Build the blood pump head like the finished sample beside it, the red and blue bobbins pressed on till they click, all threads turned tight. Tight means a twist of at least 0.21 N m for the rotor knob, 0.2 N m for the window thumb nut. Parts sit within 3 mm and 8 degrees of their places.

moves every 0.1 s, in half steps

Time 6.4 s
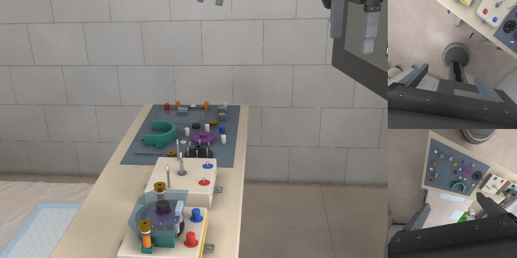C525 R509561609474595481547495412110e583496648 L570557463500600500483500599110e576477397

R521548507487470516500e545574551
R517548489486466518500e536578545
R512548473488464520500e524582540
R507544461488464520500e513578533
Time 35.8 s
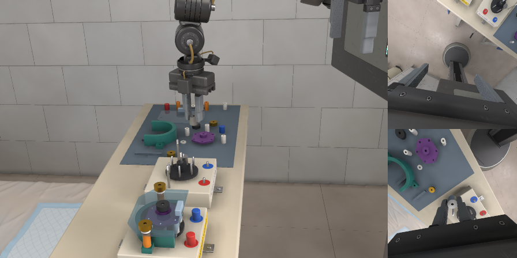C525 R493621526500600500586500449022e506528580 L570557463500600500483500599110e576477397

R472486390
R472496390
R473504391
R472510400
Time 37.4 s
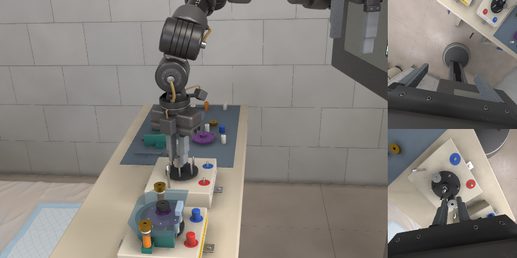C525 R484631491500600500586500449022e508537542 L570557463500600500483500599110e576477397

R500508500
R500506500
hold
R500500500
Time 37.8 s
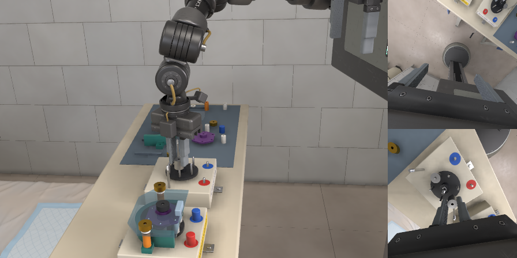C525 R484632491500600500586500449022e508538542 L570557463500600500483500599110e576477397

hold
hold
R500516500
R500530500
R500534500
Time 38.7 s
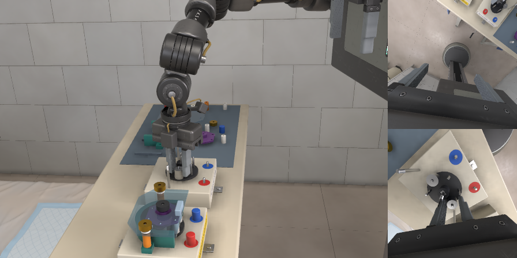C525 R484639491499600501586501449029e508543541 L570557463500600500483500599110e576477397

hold
hold
R500480500
R500460500499498498500
R504444505500494500500
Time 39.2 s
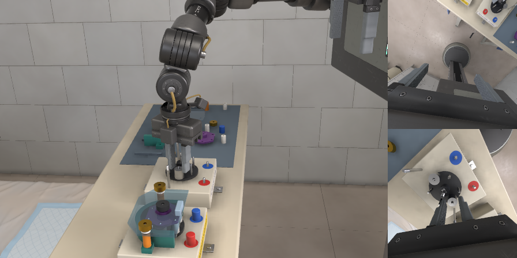C525 R484636491499600501586501449029e508540542 L570557463500600500483500599110e576477397

R507442512500488500494
R515454532500480500500e497452541
R523476551500474500500e492464557
R528494567500468500500e491474569
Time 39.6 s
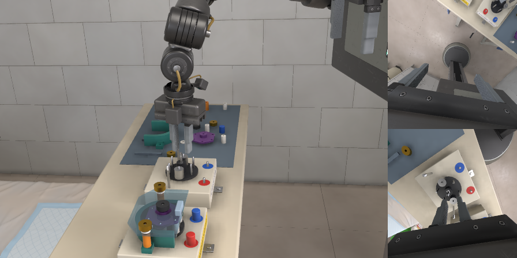C525 R487626497499600500592501461023e507531549 L570557463500600500483500599110e576477397

R531506575499462498500
R536516581500462497500
R538522587502462499500
R538526587500462500500
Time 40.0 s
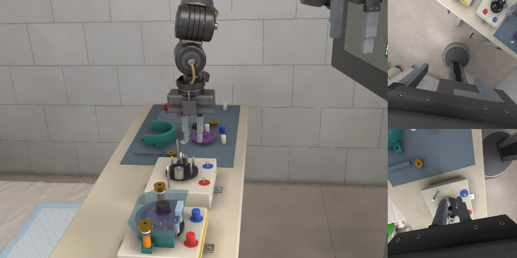C525 R494629513499600500599501488023e505529566 L570557463500600500483500599110e576477397

R540528586500460500500
R537526583500462500500e503504569
R536526581502462499500e505504565
R536526581502462499500
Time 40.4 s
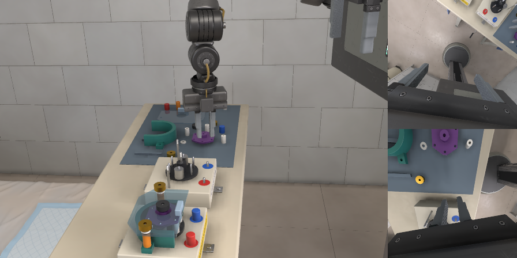C525 R502634531499600500599501516023e506530582 L570557463500600500483500599110e576477397

R536528581502462499500e509532579
R536526584500462500500
R536526584500462500500
R534524575500464500500e522530577
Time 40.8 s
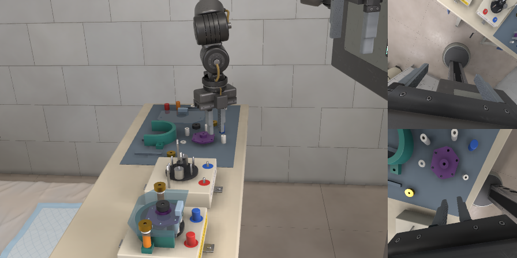C525 R510640549499600500590501543023e509536599 L570557463500600500483500599110e576477397

R531522565502468499500e523536571
R523516551502476499500
R513510533500484500500
R507506515500492500500
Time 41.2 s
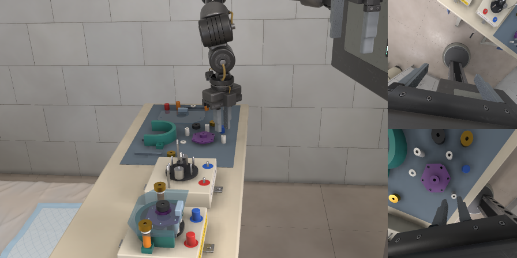C525 R515644560499600500580501559023e513541611 L570557463500600500483500599110e576477397

hold
hold
hold
hold
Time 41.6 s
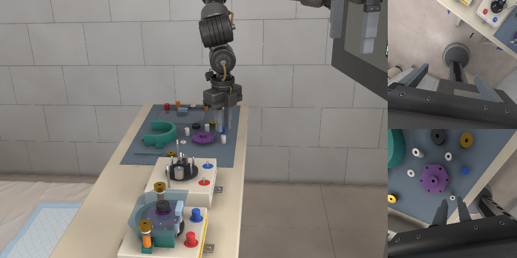C525 R515644561500600500580500560023e513541612 L570557463500600500483500599110e576477397

R500510500
R500522500
R500530500
R500530500
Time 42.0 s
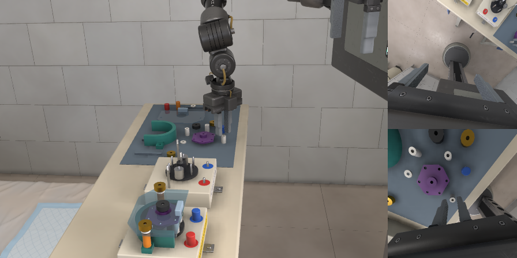C525 R515648561500600500580500560023e513544611 L570557463500600500483500599110e576477397

R500526500
R501518502
R500508500
hold
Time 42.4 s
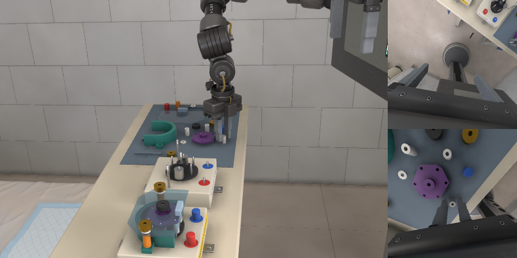C525 R515652561500600500580500560023e513548611 L570557463500600500483500599110e576477397

hold
R500500500500500500477
hold
hold
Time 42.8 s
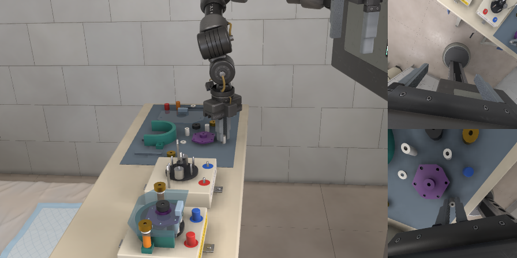C525 R515652561500600500580500560013e513548611 L570557463500600500483500599110e576477397

hold
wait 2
R498484494
R493468488500496500500
R481460469500488500500
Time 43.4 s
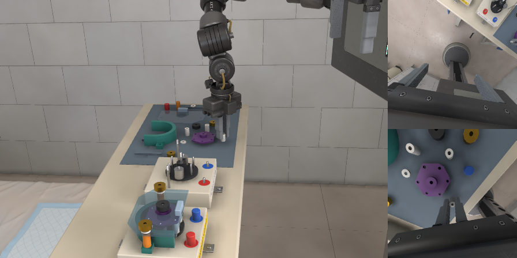C525 R514650560500600500580500560013e512545610 L570557463500600500483500599110e576477397

R469460448500478500500
R457458429500472500500e476462427
R451456422500470500500
R448456418500468500500
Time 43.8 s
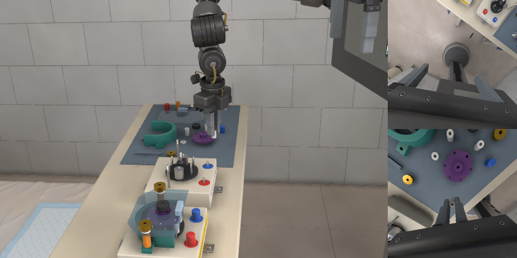C525 R506640546500600500567500574013e508538598 L570557463500600500483500599110e576477397

R447454417500466500500
R448454418501466502500
R450456420501468502500
R451456422498474501500
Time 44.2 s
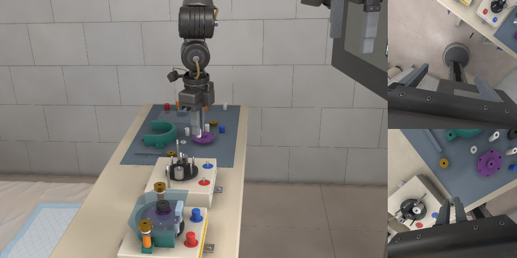C525 R495631529500600501547500588013e506531581 L570557463500600500483500599110e576477397

R457462432500480500500
R465472446500482500500
R471480457498482501500
R478490466498482501500
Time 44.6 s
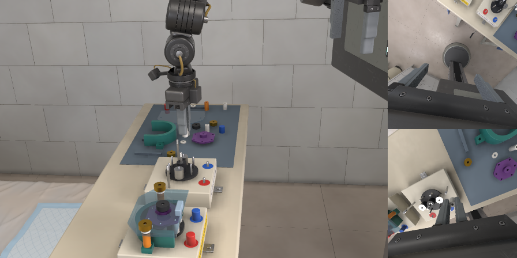C525 R487624517500600500533500594013e506528569 L570557463500600500483500599110e576477397

R482496471500484500500e503494465
R483502472500484500500e503496462
R482508474500484500500
R480518468500484500500
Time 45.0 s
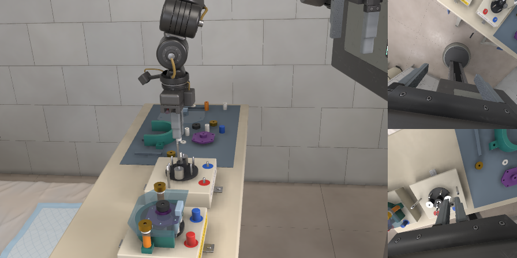C525 R483624511500600500522500598013e506528561 L570557463500600500483500599110e576477397

R477526465500486503500
R482526471500490503500
R487516480500494500500
R494508489
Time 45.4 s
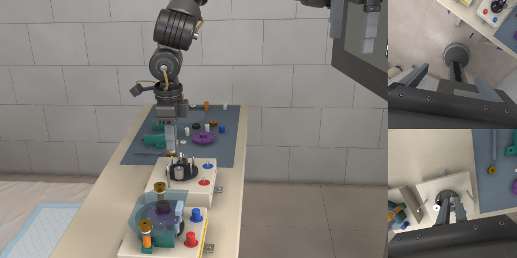C525 R480629504500600500514500599013e506532553 L570557463500600500483500599110e576477397

hold
hold
hold
R500504500
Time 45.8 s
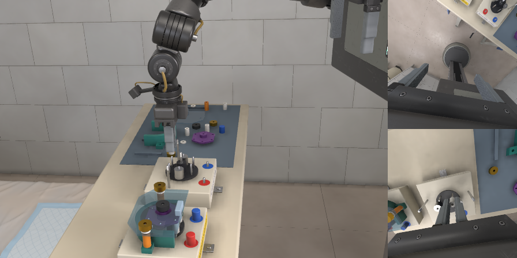C525 R479629504500600500514500599013e506532553 L570557463500600500483500599110e576477397

R500510500
R500512500
R500508500
R501506502
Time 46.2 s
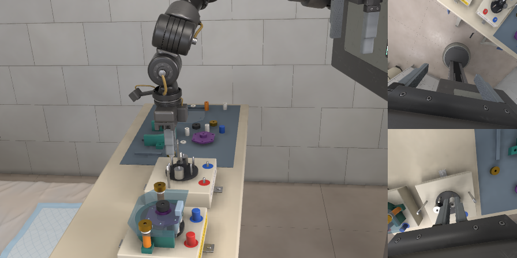C525 R479632504500600500514500599013e506533552 L570557463500600500483500599110e576477397

R501506502
hold
R500502500
hold
hold
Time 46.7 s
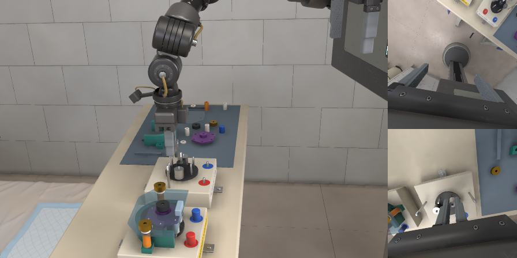C525 R479632504500600500514500599013e506534552 L570557463500600500483500599110e576477397

R500516500
R500532500
R500534500
R500524500500500500510
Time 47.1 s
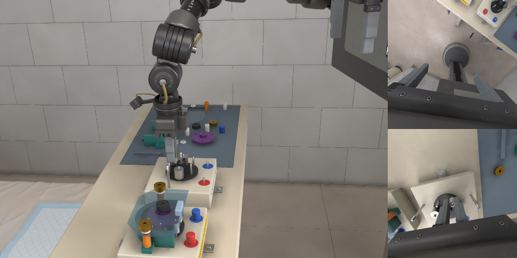C525 R479637504500600500514500599013e506538551 L570557463500600500483500599110e576477397

R500512500500500500507
R500504500
hold
hold
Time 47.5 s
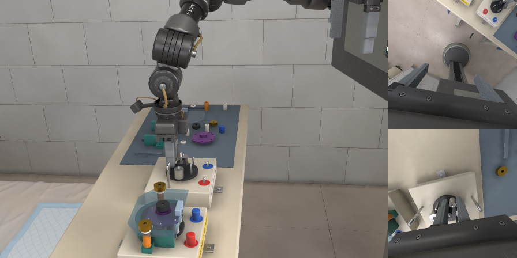C525 R479639504500600500514500599020e506539551 L570557463500600500483500599110e576477397

hold
R500482500
R501464502
R502444506
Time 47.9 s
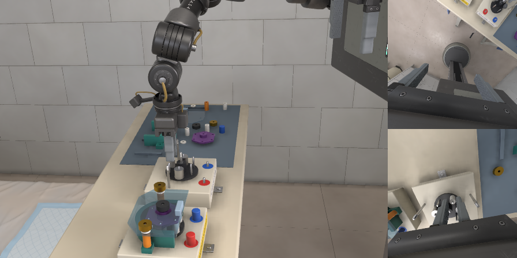C525 R479634504500600500514500599020e506537552 L570557463500600500483500599110e576477397

R504436518500500500503
R506448549
R509472582e499464582
R511496601
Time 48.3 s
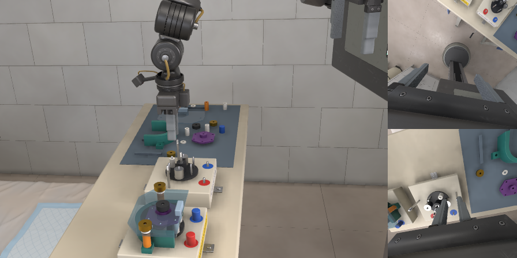C525 R481625516499600500514500599023e506528563 L570557463500600500483500599110e576477397

R512508605
R512520603
R513526600
R513532597
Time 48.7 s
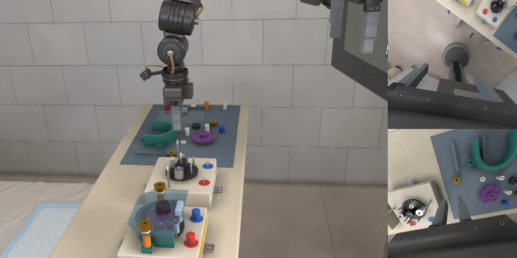C525 R483630538500600500514500599023e506528583 L570557463500600500483500599110e576477397

R511534598
R511536598e517528586
R511536598e521534588
R511536598
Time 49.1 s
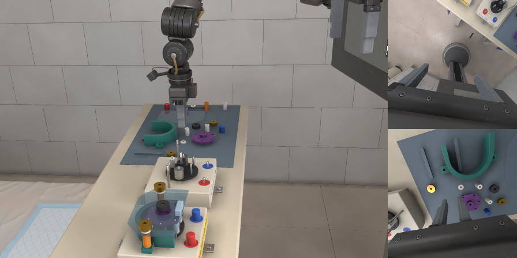C525 R485637558500600500514500599023e510534601 L570557463500600500483500599110e576477397

R511532591e528538577
R510528577
R508522562
R505514545
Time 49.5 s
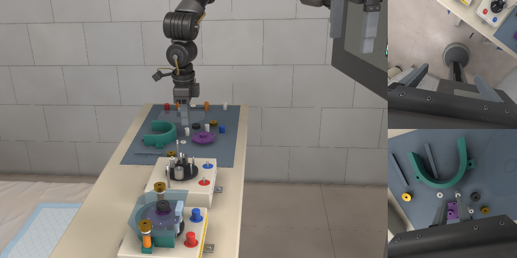C525 R487643574500600500514500599023e515540616 L570557463500600500483500599110e576477397

R504510528
R501504512
R501502504
hold
hold
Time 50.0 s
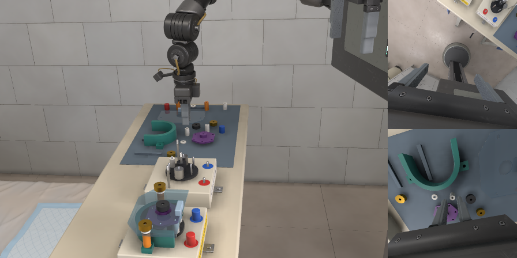C525 R487644576500600500514500599023e517541618 L570557463500600500483500599110e576477397

R500510500
R500522500e498520501
R500530500e500536503
R498530501
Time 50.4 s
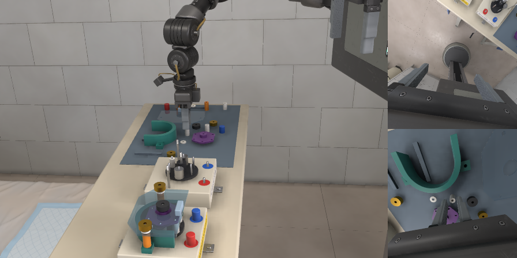C525 R487648576500600500514500599023e517545618 L570557463500600500483500599110e576477397

R500526500
R500516500
R500508500
hold
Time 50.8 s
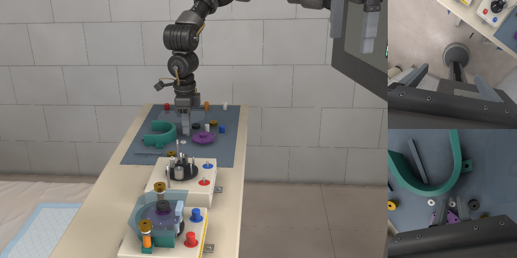C525 R487652577500600500514500599023e517548618 L570557463500600500483500599110e577477397

hold
R500502500500500500477
hold
hold
R502498499
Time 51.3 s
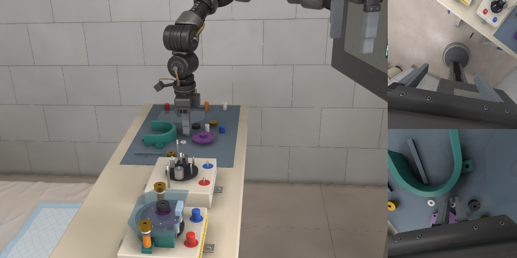C525 R487652577500600500514500599014e516548618 L570557463500600500483500599110e576477397

hold
hold
hold
hold
R500482500
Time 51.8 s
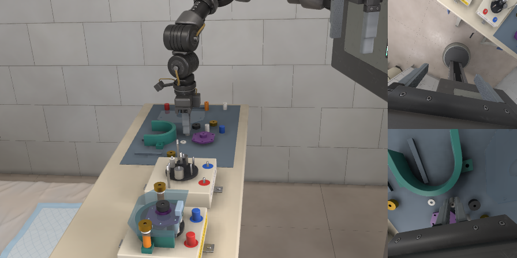C525 R487652576500600500514500599013e516548618 L570557463500600500483500599110e576477397

R501464494
R498454471
R493454442
R490454416
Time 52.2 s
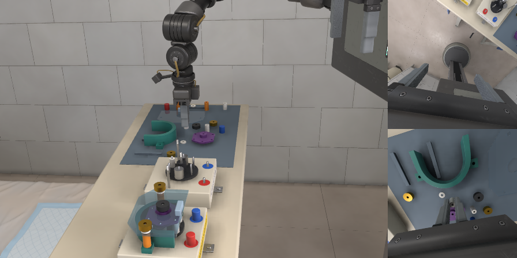C525 R487642569500600500514500599013e515544615 L570557463500600500483500599110e576477397

R489456402
R488458397
R488458397e471472418
R489458399e475472413
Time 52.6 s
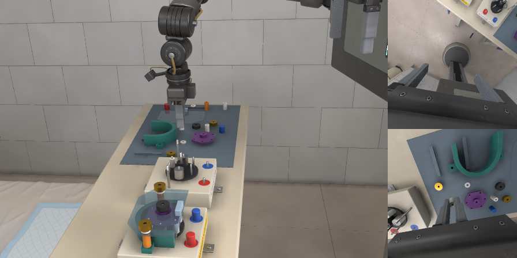C525 R484633547500600500514500599013e508539599 L570557463500600500483500599110e576477397

R489458399e479474409
R489460399e485476410
R488460397
R488464395
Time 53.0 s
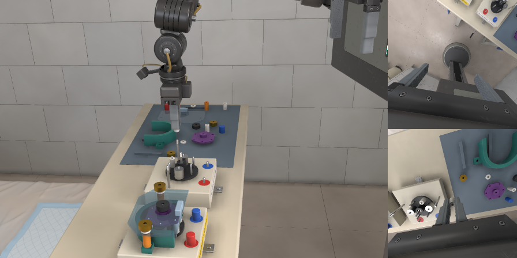C525 R482625526500600500514500599013e505533580 L570557463500600500483500599110e576477397

R488474395
R487492396
R487510400
R489522412
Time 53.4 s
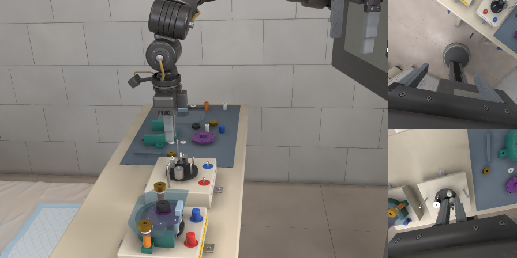C525 R479624504500600501514499599013e505534558 L570557463500600500483500599110e576477397

R491526431
R495526455
R497522474
R498512491
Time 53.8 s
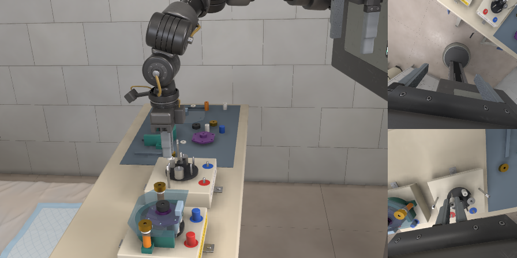C525 R478629495500600500514500599013e507539545 L570557463500600500483500599110e576477397

hold
hold
R500500500
hold
R500502500
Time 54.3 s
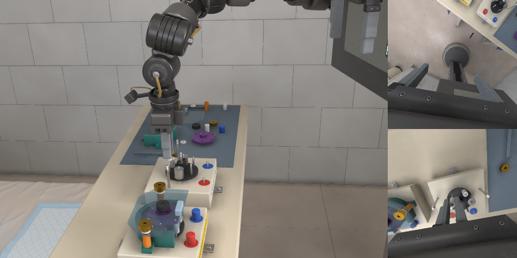C525 R478629495500600500514500599013e507539545 L570557463500600500483500599110e576477397

R498506501
R498508501
R500506500
R500506500
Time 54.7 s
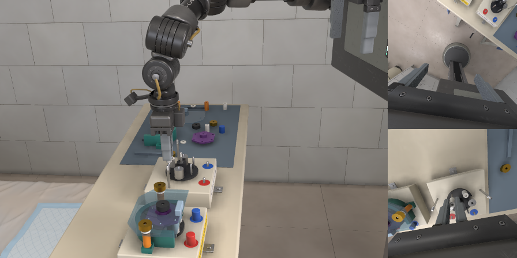C525 R478631495500600500514500599013e507540545 L570557463500600500483500599110e576477397

R500506500
R500506500
R500506500
hold
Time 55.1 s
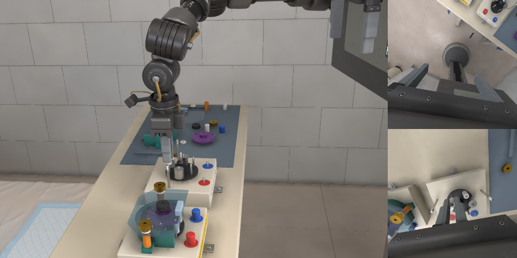C525 R478632495500600500514500599013e507541545 L570557463500600500483500599110e576477397

hold
hold
R500516500
R500532500
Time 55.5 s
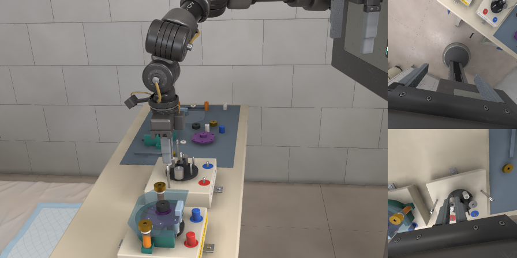C525 R478633495500600500514500599013e507542544 L570557463500600500483500599110e576477397

R500534500
R500524500500500500510
R500514500500500500507
hold
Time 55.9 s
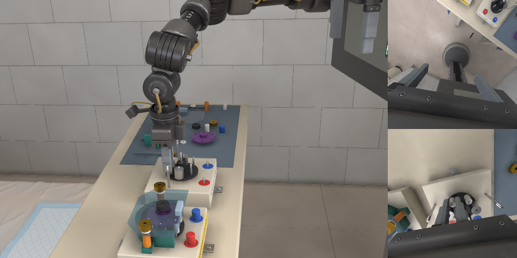C525 R478639495500600500514500599022e507546543 L570557463500600500483500599110e576477397

hold
hold
hold
R500480500
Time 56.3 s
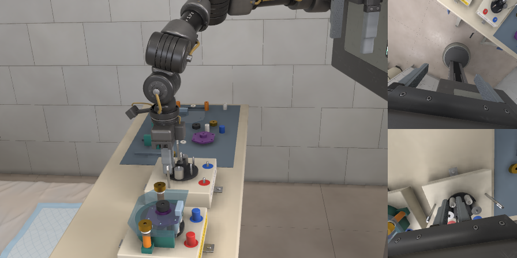C525 R478639495500600500514500599020e507546543 L570557463500600500483500599110e576477397

R501460502
R502438506500496500500
R505428516500492500503
R515442544500484500500e493446559
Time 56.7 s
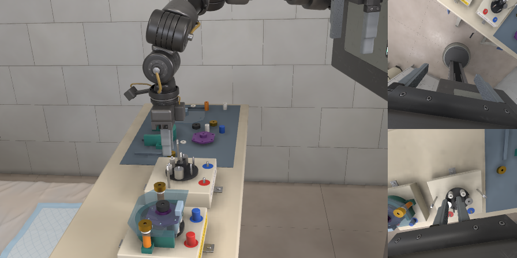C525 R478626497499600500510500600022e507538547 L570557463500600500483500599110e576477397

R525470577500478500500e490456587
R530490599500476500500e490472607
R530498609500476500500
R531506610502476499500
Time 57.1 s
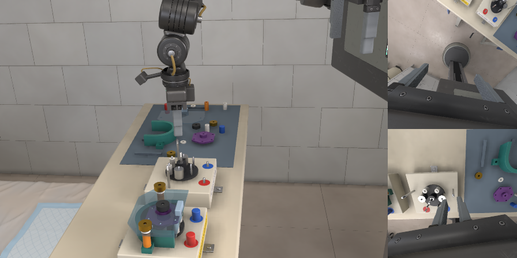C525 R485624518499600500492500600023e505531568 L570557463500600500483500599110e576477397

R533512606500474497500
R533522606500472497500
R529528602500474500500
R531536603500474500500
